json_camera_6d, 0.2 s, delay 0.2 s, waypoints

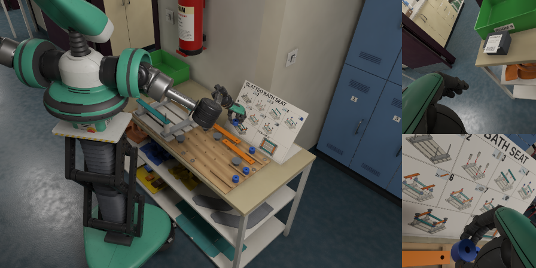R 185 -69 1727, -1 76 65, 97 -14 19, 26, tips 15 25 125, 24 65 126, 6 65 125, -10 43 56, -22 41 51. L -768 -309 1718, -1 77 64, -17 63 -76, 96, tips 15 12 123, 21 -106 124, 4 -106 125, -13 -107 122, -28 -104 102. Base. Camera 1220, 2 -76 -65
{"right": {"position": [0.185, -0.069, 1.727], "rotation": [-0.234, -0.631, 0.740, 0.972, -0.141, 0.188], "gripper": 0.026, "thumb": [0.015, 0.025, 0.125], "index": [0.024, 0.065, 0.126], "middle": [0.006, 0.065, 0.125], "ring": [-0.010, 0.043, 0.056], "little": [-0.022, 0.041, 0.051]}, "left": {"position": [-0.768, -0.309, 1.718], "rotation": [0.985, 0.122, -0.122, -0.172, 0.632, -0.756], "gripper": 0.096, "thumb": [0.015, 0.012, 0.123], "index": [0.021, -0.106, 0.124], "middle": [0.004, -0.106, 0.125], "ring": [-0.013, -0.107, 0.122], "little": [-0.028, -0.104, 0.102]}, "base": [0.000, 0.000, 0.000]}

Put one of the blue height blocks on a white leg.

{"right": {"position": [0.146, -0.100, 1.744], "rotation": [-0.301, -0.621, 0.723, 0.953, -0.178, 0.244], "gripper": 0.011, "thumb": [0.016, 0.036, 0.122], "index": [0.023, 0.058, 0.124], "middle": [0.006, 0.061, 0.123], "ring": [-0.010, 0.043, 0.055], "little": [-0.021, 0.040, 0.052]}, "left": {"position": [-0.768, -0.310, 1.719], "rotation": [0.984, 0.128, -0.126, -0.179, 0.634, -0.752], "gripper": 0.096, "thumb": [0.015, 0.012, 0.123], "index": [0.021, -0.106, 0.124], "middle": [0.004, -0.106, 0.125], "ring": [-0.013, -0.107, 0.122], "little": [-0.028, -0.104, 0.102]}, "base": [0.000, 0.000, 0.000]}
